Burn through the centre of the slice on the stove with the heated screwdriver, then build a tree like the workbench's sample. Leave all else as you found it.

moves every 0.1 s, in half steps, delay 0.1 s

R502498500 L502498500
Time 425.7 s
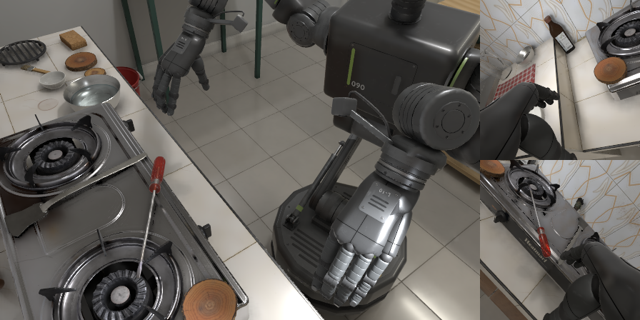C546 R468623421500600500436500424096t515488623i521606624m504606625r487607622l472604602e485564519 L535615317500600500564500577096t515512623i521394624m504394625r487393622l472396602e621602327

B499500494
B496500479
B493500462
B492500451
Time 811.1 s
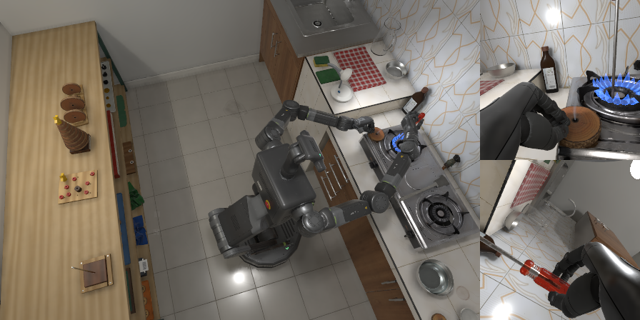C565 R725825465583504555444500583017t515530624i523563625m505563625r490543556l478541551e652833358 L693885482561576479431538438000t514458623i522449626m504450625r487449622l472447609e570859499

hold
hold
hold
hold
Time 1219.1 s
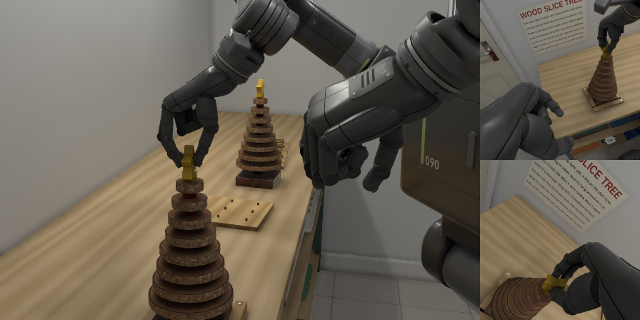C515 R485550440500600500407500536008t515536623i523559625m506560624r490542556l478542551e515488509 L529537375506591540599500484020t515478624i515429626m507457574r490460566l478461560e607536321

R500498503500604500500
R502498504500600500500e505510419
R503498503500592500500
R503498503500566500500e509504450
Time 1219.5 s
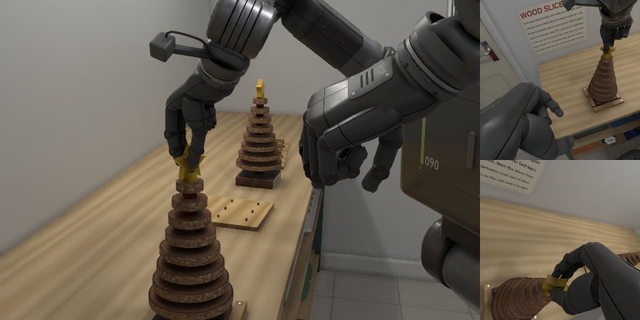C515 R484550440500600500454500589008t514536623i523559625m506560624r490542556l478542551e516489493 L529537375507591540599500484020t515478624i515429626m507457574r490460566l478461560e607536321

R503498503500532500500
hold
hold
hold
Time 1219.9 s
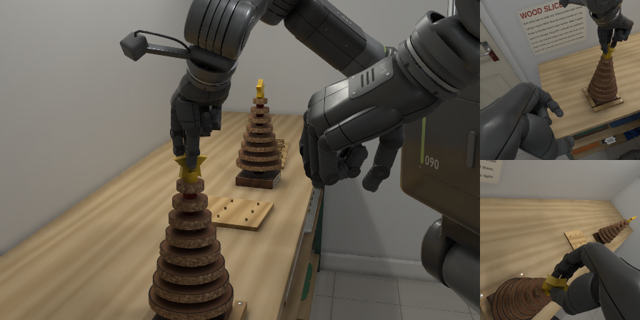C515 R485550440500600500467500594008t514536623i523559625m506560624r490542556l478542551e516489490 L529537375506591540599500484020t515478624i515429626m507457574r490460566l478461560e607536321

hold
hold
Rt503523490i498489496r500501499
Rt501512496i499494498m500494498
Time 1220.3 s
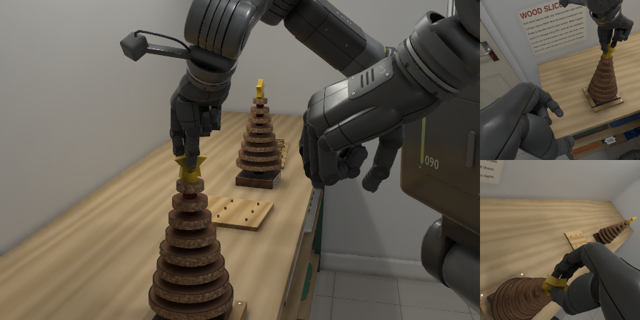C515 R484551440500600500467500594008t514536623i523559625m506560624r490542556l478542551e516489490 L529537375506591540599500484020t515478624i515429626m507457574r490460566l478461560e607536321

Rt500499500i501500500m500500501r500499500
Ri500501500m500501500r500499500
Rt500499500i500502500m500502500
Rt500499500i499502500m500502499
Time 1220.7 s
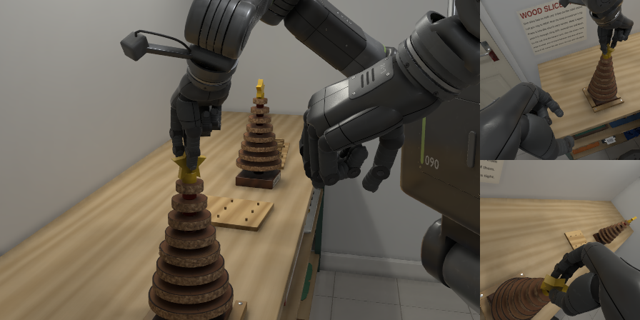C515 R485550440500600500467500594013t515533624i524560625m506561625r490542556l478542551e516489490 L529537375506591540599500484020t515478624i515429626m507457574r490460566l478461560e607536321

R502498504t500498500i500504500m500504500
Rt500494500i500504500r500500503l500499503
Rt500494500r500499504
Rt500496500i500502500m500501500r500498507l501497504
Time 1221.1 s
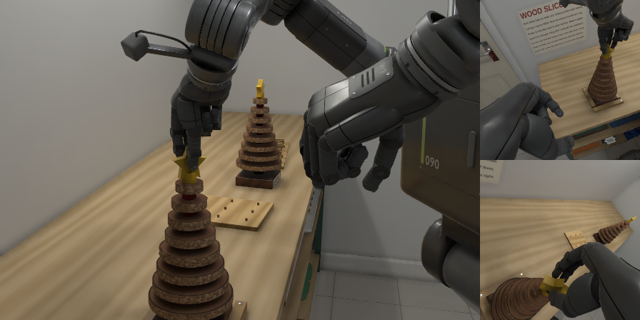C515 R485550440500600500467500594020t515530624i524564625m506565625r490542558l478541553e516489490 L529537375506591540599500484020t515478624i515429626m507457574r490460566l478461560e607536321

Rt500499500m500501500r500499505l501499504
R503490503r500500504l501499504
R503476503r500500502
R500468503500480500500r500500502l500500502
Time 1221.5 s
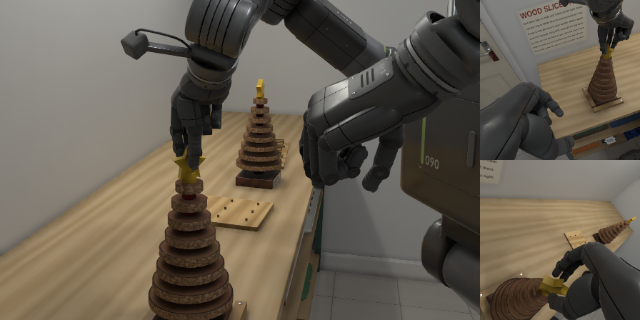C515 R485548440500600500467500594024t515527624i524566625m506566625r490540564l479539558e517488490 L529537375506591540599500484020t515478624i515429626m507457574r490460566l478461560e607536321

R500470503500448500500r500500502
R502480504500422500500l500500501e508474555
R502490504500408500500
R503496503500400500500
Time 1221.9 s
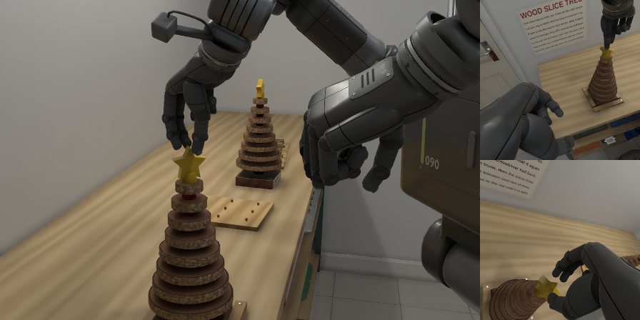C515 R485545440500600501432499573024t515527624i524566625m506566625r490540566l479539559e518485496 L529537375506591540599500484020t515478624i515429626m507457574r490460566l478461560e607536321

R503498503500400500500
R501498501499400499500e491516594
R500498503499398499500
R502498504500398500500e489538595
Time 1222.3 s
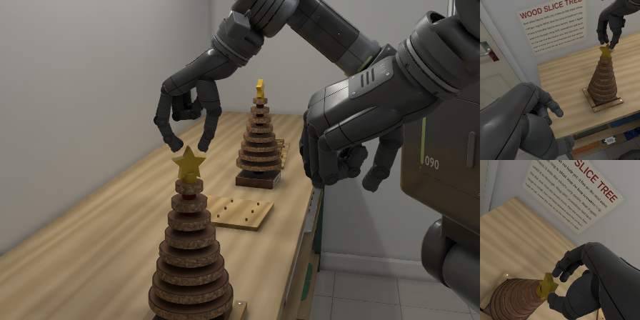C515 R485545440500600501400500508024t515527624i524566625m506566625r490540566l479539559e516486515 L529537375506591540599500484020t515478624i515429626m507457574r490460566l478461560e607536321

R502498504500398500500
R501498501500398500500
R500500503499398499500e486560561
R500500503499400499500
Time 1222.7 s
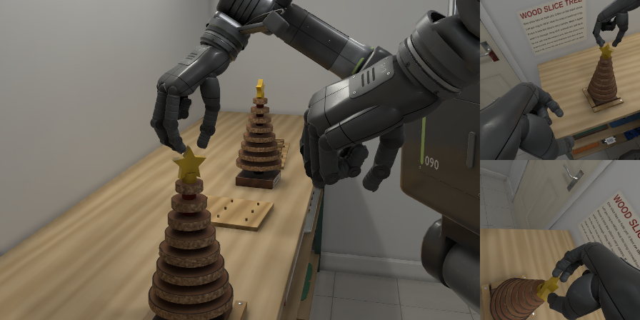C515 R485544440500600501427501432024t515527624i524566625m506566625r490540566l479539559e513499535 L529536375506591540599500484020t515478624i515429626m507457574r490460566l478461560e607536321

R500498503499400499500e472580523
R500500503500402500500
R499500504500400500500
R500498503500402500500
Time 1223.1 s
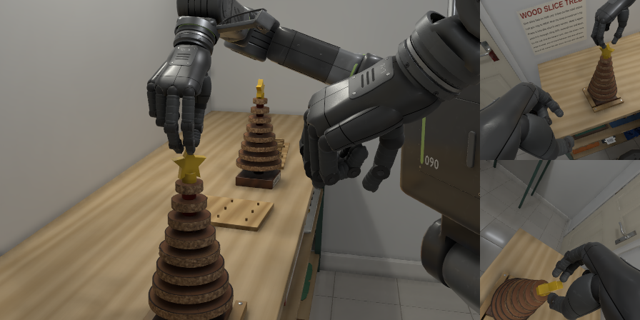C515 R485544441500600501491501400024t515527624i524566625m506566625r490540566l479539559e507514536 L529537375506591540599500484020t515478624i515429626m507457574r490460566l478461560e607536321

R501500501500410500500
R503500500500434500500
R503498500500468500500
hold
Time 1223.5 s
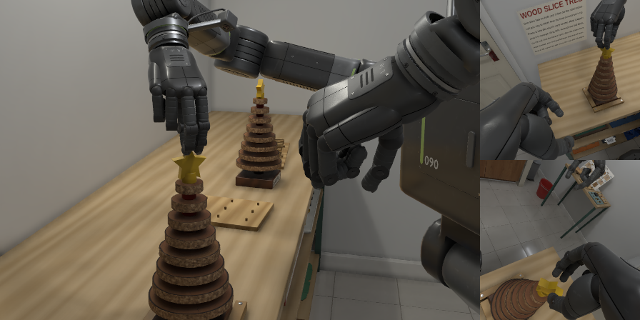C515 R485545440500600500536500407024t515527624i524566625m506566625r490540566l479539559e503519528 L529537375506591540599500484020t515478624i515429626m507457574r490460566l478461560e607536321

hold
R502498504500500500500
hold
hold
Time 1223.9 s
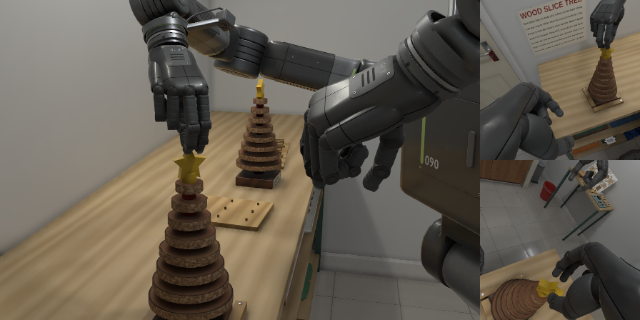C515 R485544440500600500537500407024t515527624i524566625m506566625r490540566l479539559e503519528 L529536375506591540599500484020t515478624i515429626m507457574r490460566l478461560e607536321

R501514501499498501500e500500506
R500528503
R502528504499498499500
R502520504t500502500i500499500m500498500
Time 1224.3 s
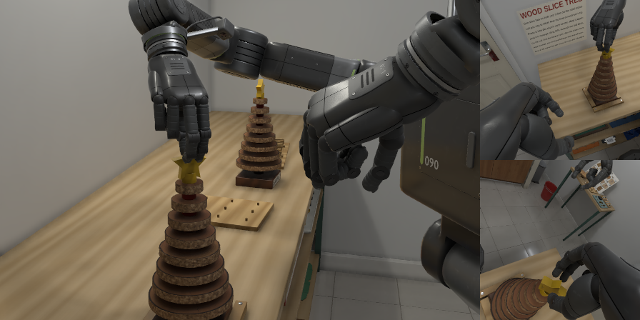C515 R485548440499600500538500407024t515527624i524566625m506566625r490540566l479539559e503520529 L529537375506591540599500484020t515478624i515429626m507457574r490460566l478461560e607536321

R501510501t500508500i500494500m500496500
R501502501t500509500i500491500m500496500
Rt500504500i500497500m500496500
Rt500503500i500501500m500496500
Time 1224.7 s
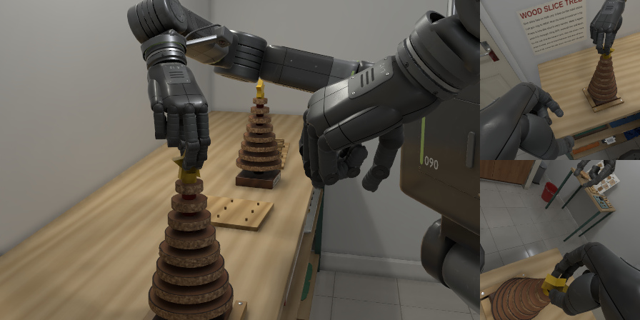C515 R485551440500600500538500408013t515534624i524560625m506562625r490540566l479539559e503522529 L529537375506591540599500484020t515478624i515429626m507457574r490460566l478461560e607536321

Rt500498500m500496500
Rt501504499i500498500m500499500
Rt502515495i499492498m500494497r500500498l500500498
Rt503525490i498487496m499489494r500500497l501500497
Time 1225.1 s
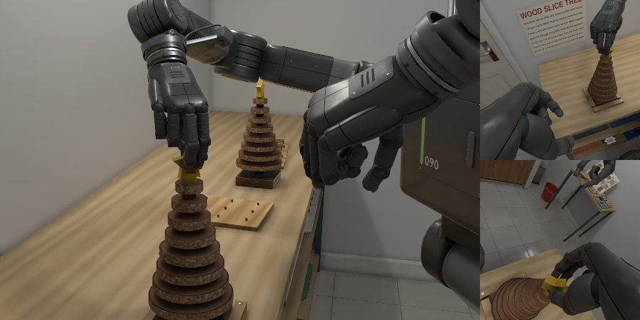C515 R485551440500600500538500408010t515535624i524560625m506560625r490540566l479539559e503522529 L529537375506591540599500484020t515478624i515429626m507457574r490460566l478461560e607536321

Rt503526489i498487495m499488494
R502498504500506500500i498487495m499487494r500500497l501501497
R500498503500530500500r500500497
R500498503500560500500l500500498
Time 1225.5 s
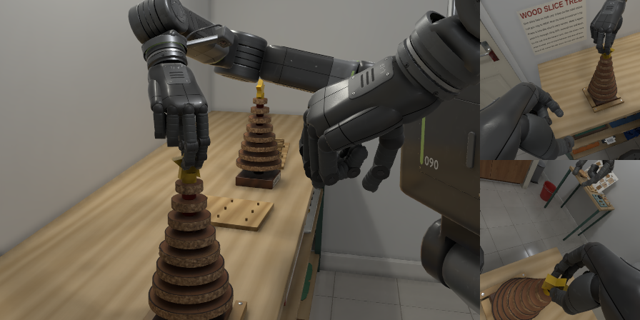C515 R485551440500600500530500405008t515536624i524559625m506560625r490540562l479540555e503521531 L529537375506591540599500484020t515478624i515429626m507457574r490460566l478461560e607536321

R502498504499584501500r500500497l500500498e524466548
R502498504499594501500
R500498503500594500500r500501497l500501498
R500498503500594500500
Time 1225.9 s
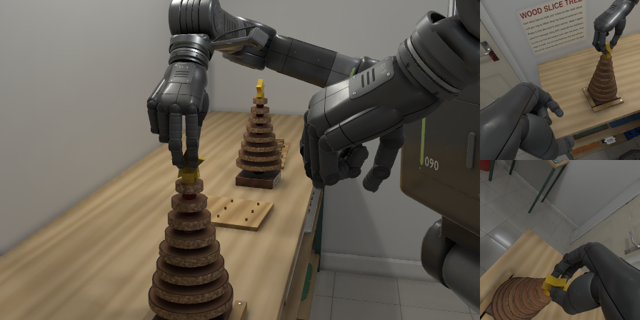C515 R485551440500600500476500403008t515536624i524559625m506560625r490540559l479540553e507516538 L529537375506591540599500484020t515478624i515429626m507457574r490460566l478461560e607536321

R501498501500588500500e515444490
R501498501499580499500i497487495r499501498l500501499
R500498503499550499500
R499498504500520500500
